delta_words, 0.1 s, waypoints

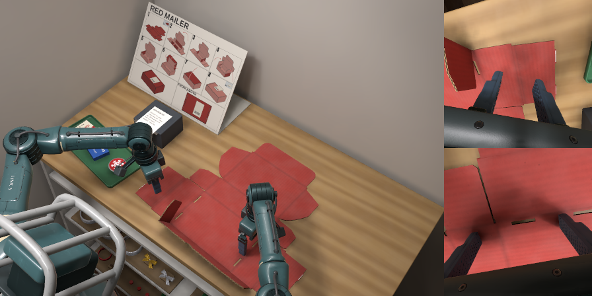R 114 1346 803, 0 100 0, -62 0 -79, 110. L -180 1272 937, 9 100 2, -43 2 90, 44. Base. Camera 2141, 1 76 64, 100 -1 0

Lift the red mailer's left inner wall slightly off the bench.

R left 1 down 8 near 1 tipaway 0 open 1 L left 11 down 15 away 30 tipnear 4 ccw 13 tipleft 1 B500500500
